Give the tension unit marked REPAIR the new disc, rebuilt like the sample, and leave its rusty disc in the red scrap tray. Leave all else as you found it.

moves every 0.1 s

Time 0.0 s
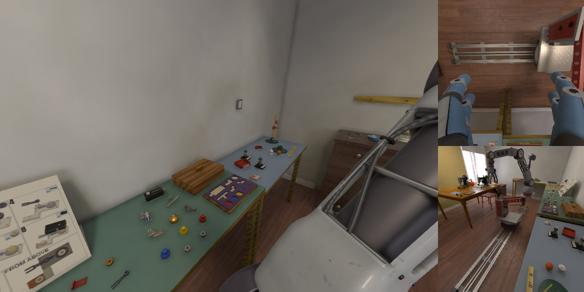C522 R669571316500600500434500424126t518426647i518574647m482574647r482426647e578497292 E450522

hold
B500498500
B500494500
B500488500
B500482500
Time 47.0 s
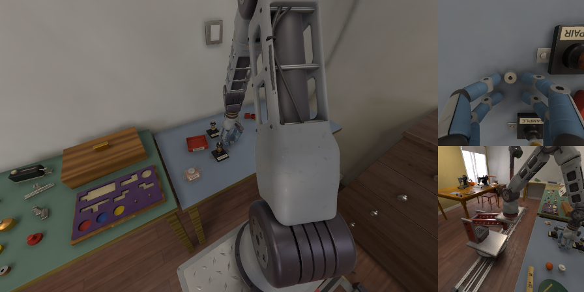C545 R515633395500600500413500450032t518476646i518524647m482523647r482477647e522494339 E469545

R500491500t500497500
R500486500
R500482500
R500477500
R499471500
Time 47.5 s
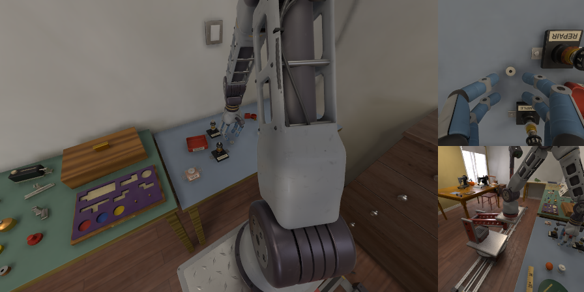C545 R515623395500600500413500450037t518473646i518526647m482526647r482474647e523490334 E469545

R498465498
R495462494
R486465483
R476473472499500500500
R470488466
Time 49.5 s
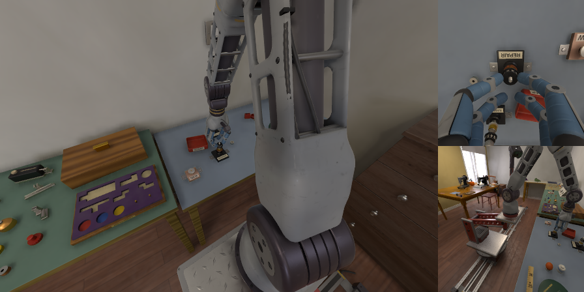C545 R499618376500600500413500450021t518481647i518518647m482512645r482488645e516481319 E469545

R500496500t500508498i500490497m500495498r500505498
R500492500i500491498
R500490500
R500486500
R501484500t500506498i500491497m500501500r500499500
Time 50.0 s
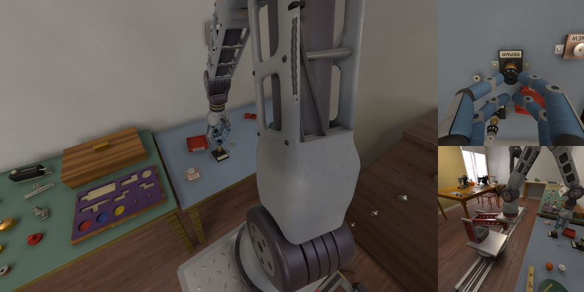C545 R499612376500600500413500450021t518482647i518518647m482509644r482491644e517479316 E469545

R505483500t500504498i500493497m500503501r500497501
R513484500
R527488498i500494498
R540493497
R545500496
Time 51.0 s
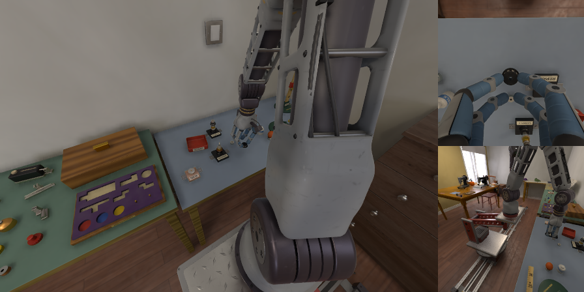C545 R527618374500600500413500450021t518481646i518518647m482511645r482488645e529478316 E469545

R502528500
R500524500
R500521500
R500518500
R500515500
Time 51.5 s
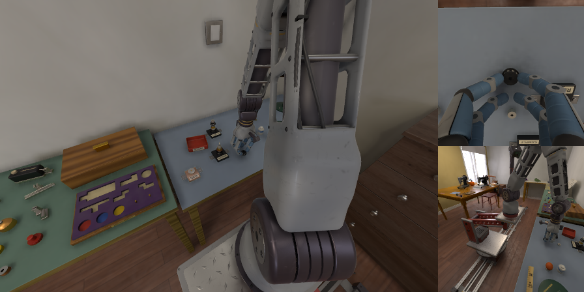C545 R528630374500600500413500450021t518481646i518518647m482511645r482488645e529484326 E469545

R500512500t500504499i500495499
R500508499t500501500i500498500
R500505500t500499500i500501500
Rm500501500r500499500
Rt500499500m500502500r500498500
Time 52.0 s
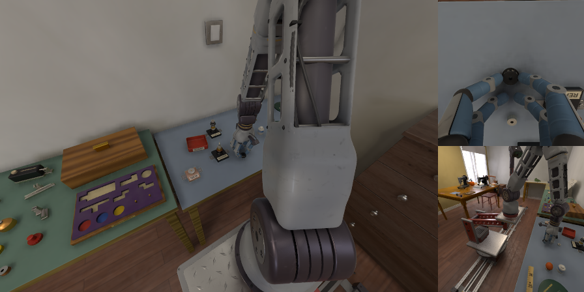C545 R528633374500600500413500450024t518480647i518520647m482512645r482488645e529486330 E469545

Rt500499500i500501500m500502500r500498500
Rt500497500i500503500m500504500r500496500
Rt500494500i500506500m500510501r500490501
Rt500500499i500500499m500506501r500495501
R500498500t500499500i500501500m500507502r500494502
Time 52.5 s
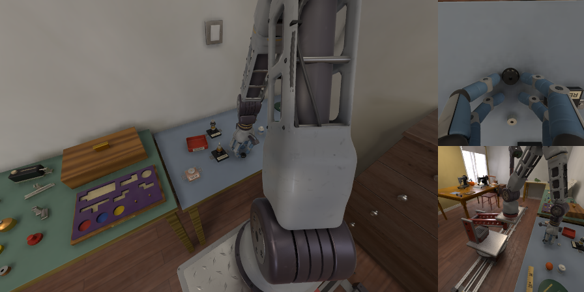C545 R528633374500600500413500450031t518476646i518523647m482519646r482480645e529486330 E469545

R500494500t500502500r500497501
R500489500i500501500
R500485500
R500480500m500501500r500499500
R500476500
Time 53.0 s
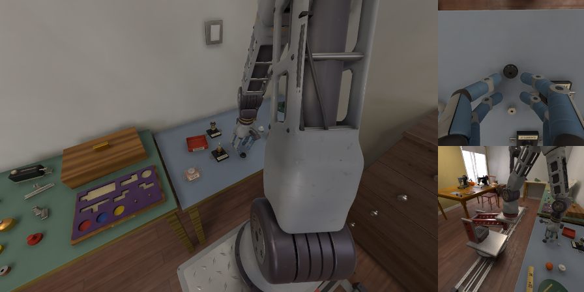C545 R528625374500600500413500450030t518477647i518523647m482523647r482477646e529483324 E469545

R499471500
R497466500
R488465500
R477467502
R467477503
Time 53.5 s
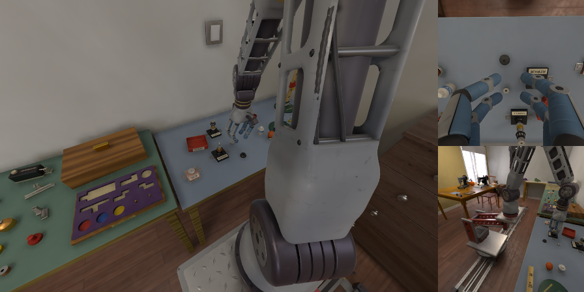C545 R520607375500600500413500450030t518477647i518523647m482523647r482477646e527476311 E469545

R460488503
R456498503
R457505503
R467510503
R480514502
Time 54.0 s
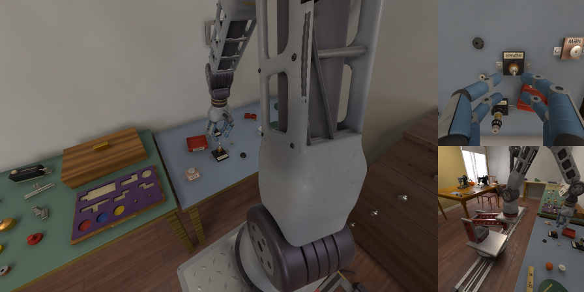C545 R500609376501600500413501450030t518477647i518523647m482523647r482477646e519477312 E469545

R491516501
R498517500
R500516500
R500516500
R500515500
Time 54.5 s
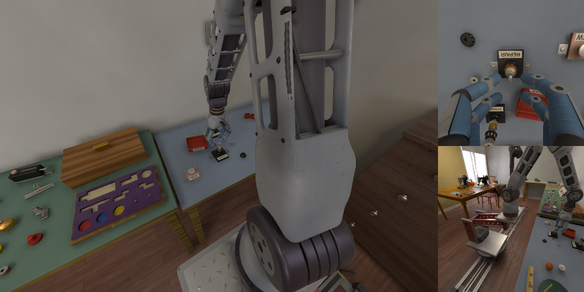C545 R498617376500600500413500450030t518477647i518523647m482523647r482477646e516481319 E469545

R500512499t500501500i500499500m500498500
R500508500t500504500i500495500m500495500r500504500
R500505500t500508500i500492500m500492500r500507500
R500504500t500510500i500489500m500489500r500510500
Rt500505500i500494500m500494500r500506500
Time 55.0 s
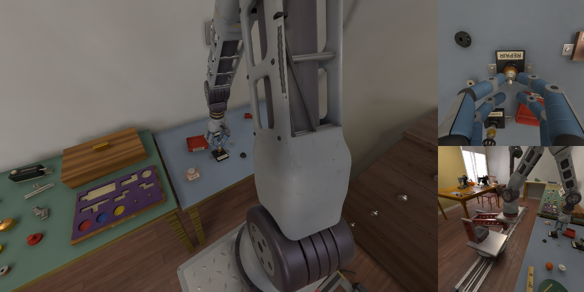C545 R499621376500600500413500450014t518485647i518515647m482514647r482484646e515482322 E469545

Rt500502500i500494500m500495500r500505500
Rt500502499i500497499m500498499r500501500
R500500500t500507497i500491496m500492496r500507497
R500498500t500511496i500485494m500486494r500512495
R500496500t500513495i500483492m500485493r500514493
R500494500t500512495r500510495
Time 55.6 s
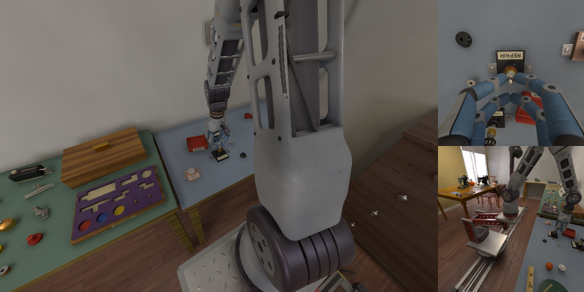C545 R499620376500600500413500450010t518487646i518513647m482504643r482493644e515482321 E469545

R500491500t500512495i500483493m500491496
R500487500r500509496
R500484500
R500484500
R500483500
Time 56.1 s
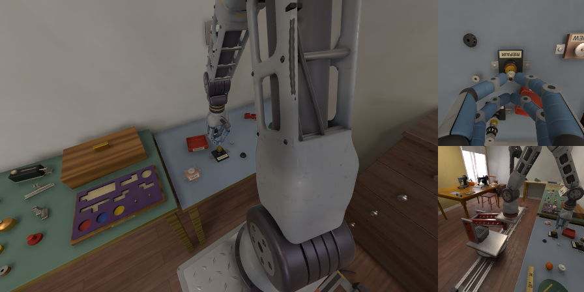C545 R499613376500600500413500450009t518487646i518513647m482504643r482493644e517479316 E469545

R504483501
R509484502
R521488505
R534492509
R541499510
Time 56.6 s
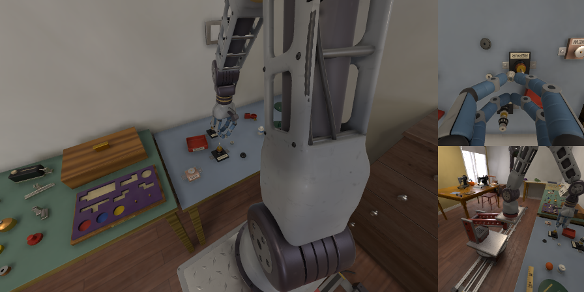C545 R508606378500600500413500450009t518487646i518513647m482504643r482493644e522477312 E469545

R540508509
R531518507
R521526505
R512530503
R506530502
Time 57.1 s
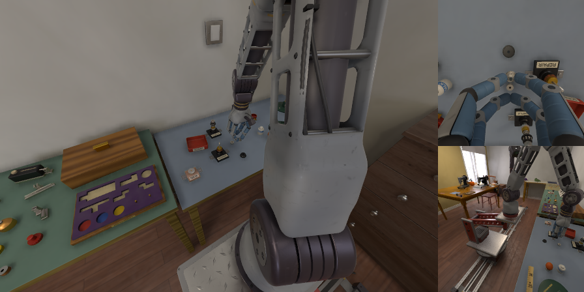C545 R523616382500600500413500450009t518487646i518513647m482504643r482493644e527481321 E469545

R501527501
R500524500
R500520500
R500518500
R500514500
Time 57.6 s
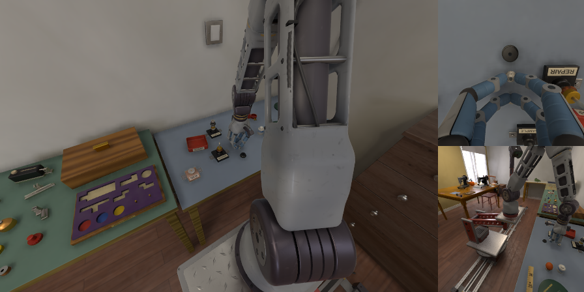C545 R523629382500600500413500450009t518487646i518513647m482504643r482493644e526487330 E469545

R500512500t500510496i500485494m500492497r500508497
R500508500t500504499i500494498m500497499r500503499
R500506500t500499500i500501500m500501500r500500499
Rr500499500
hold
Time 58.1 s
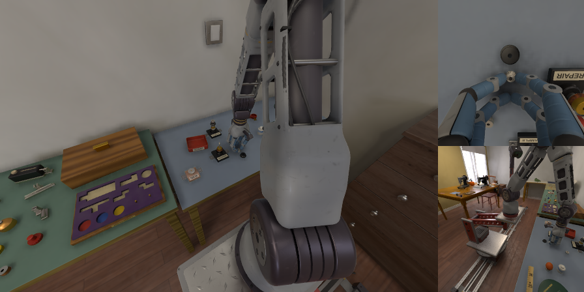C545 R523633382500600500413500450013t518486647i518515647m482506644r482491644e526489333 E469545

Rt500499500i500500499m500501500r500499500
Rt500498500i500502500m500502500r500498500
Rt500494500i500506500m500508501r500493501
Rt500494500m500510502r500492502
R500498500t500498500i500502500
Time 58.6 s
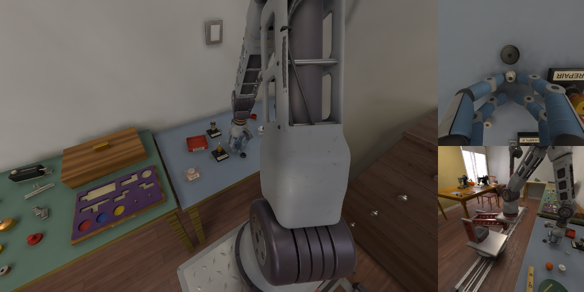C545 R523633382500600500413500450023t518480647i518519647m482512645r482486645e526489333 E469545

R500494500t500497500i500503500m500509502r500493502
R500489500t500496500i500505500m500509501r500492501
R500485500m500508501
R500479500
R500473500
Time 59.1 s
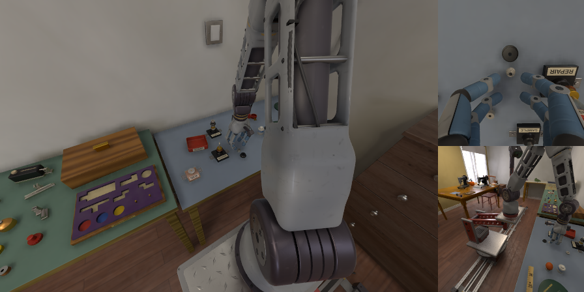C545 R523626382500600500413500450032t518476647i518524647m482523647r482477647e527485328 E469545

R498467499r500499500
R495462499
R484463496
R470470493
R459482490
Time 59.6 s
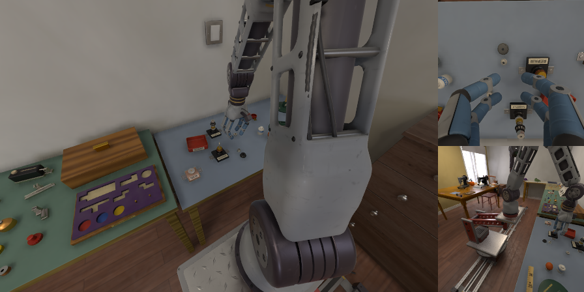C545 R516608380500600500413500450033t518476647i518525647m482524647r482476647e525477314 E469545

R454496489
R461507490
R475514494
R488518497
R496520499
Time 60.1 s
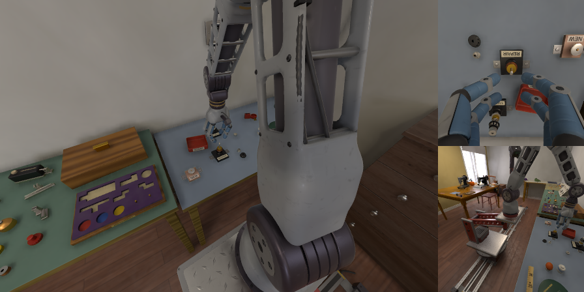C545 R499611376501600500413500450033t518476647i518525647m482524647r482476647e517478315 E469545

R499521500
R500521500
R500519500
R500515500t500501500i500499500m500499500
R500511500t500504500i500495500m500496500r500504500
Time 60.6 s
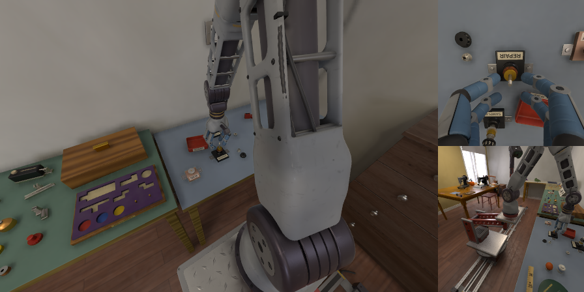C545 R498621376500600500413500450033t518476647i518525647m482524647r482476647e515483322 E469545

R500508500t500508500i500492500m500492500r500507500
R500505500t500510500m500490500r500510500
Rt500506500i500494500m500495500r500505500
Rt500500499i500494500m500495500r500505500
Rt500504498i500495498m500497499r500503499
